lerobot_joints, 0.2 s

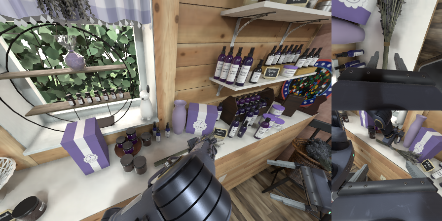R joints 36 8 5 102 43 86 43, 404 -239 220, 18 88 -43, 96 -7 25, 110. L joints -73 53 -57 103 -12 31 173, 521 66 85, 52 27 -81, -54 -63 -56, 44. Torso joints 522. Camera 67 45 647, 77 32 -55, 38 -92 0
{"right_j1.pos": 35.7, "right_j2.pos": 8.3, "right_j3.pos": 5.1, "right_j4.pos": 102.0, "right_j5.pos": 42.8, "right_j6.pos": 86.3, "right_j7.pos": 42.5, "right_grip.pos": 100, "left_j1.pos": -73.2, "left_j2.pos": 52.6, "left_j3.pos": -56.6, "left_j4.pos": 102.9, "left_j5.pos": -11.9, "left_j6.pos": 31.3, "left_j7.pos": 173.4, "left_grip.pos": 40, "t1.pos": 521.5}

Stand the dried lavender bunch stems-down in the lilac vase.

{"right_j1.pos": 35.7, "right_j2.pos": 8.3, "right_j3.pos": 5.1, "right_j4.pos": 102.0, "right_j5.pos": 42.8, "right_j6.pos": 86.3, "right_j7.pos": 42.5, "right_grip.pos": 100, "left_j1.pos": -73.1, "left_j2.pos": 52.6, "left_j3.pos": -56.6, "left_j4.pos": 102.9, "left_j5.pos": -11.9, "left_j6.pos": 31.2, "left_j7.pos": 173.3, "left_grip.pos": 36, "t1.pos": 521.5}
